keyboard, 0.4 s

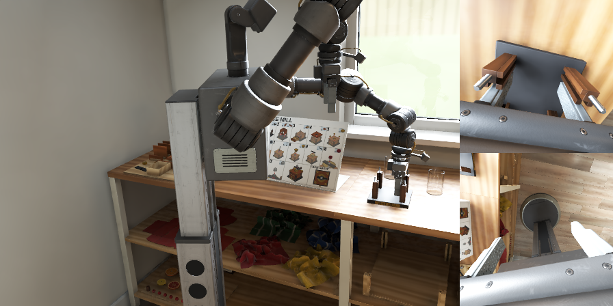R 276 287 1225, 0 100 0, -11 0 -99, 110. L 615 709 1515, 0 100 0, -46 0 -89, 74. Base. Camera 755, -2 33 95, 100 6 0

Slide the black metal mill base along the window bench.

L> a1 w1 x1 B 0 0 -0.1
